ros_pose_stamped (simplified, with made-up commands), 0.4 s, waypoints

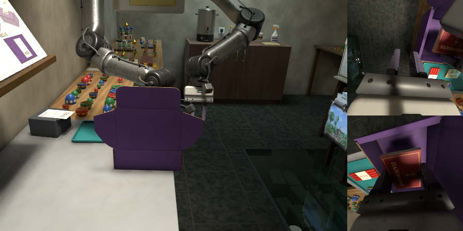R 568 -106 924, -1 0 -100, 94 -34 0, 67. L 561 33 960, 33 -11 -94, -32 -95 0, 26. Base. Camera 1389 -351 1340, -87 31 -38, 32 95 4
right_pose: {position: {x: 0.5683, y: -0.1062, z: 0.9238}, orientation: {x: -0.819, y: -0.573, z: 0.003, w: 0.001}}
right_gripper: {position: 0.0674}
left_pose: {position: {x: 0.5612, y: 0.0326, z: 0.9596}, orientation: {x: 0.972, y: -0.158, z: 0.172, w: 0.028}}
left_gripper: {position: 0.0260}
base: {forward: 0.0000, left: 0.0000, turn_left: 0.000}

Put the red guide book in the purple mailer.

right_pose: {position: {x: 0.5721, y: -0.1023, z: 0.9203}, orientation: {x: -0.812, y: -0.584, z: 0.002, w: 0.000}}
right_gripper: {position: 0.0627}
left_pose: {position: {x: 0.5609, y: 0.0324, z: 0.9597}, orientation: {x: 0.972, y: -0.158, z: 0.171, w: 0.028}}
base: {forward: 0.0000, left: 0.0001, turn_left: 0.000}
